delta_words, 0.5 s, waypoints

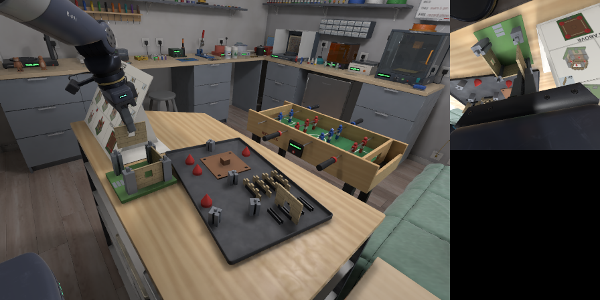R -245 278 588, 16 98 13, -63 0 78, 3. Base. Camera 429, 3 50 87, 100 -6 0

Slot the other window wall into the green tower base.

R left 2 down 10 away 1 tipaway 0 close 3 B500500500
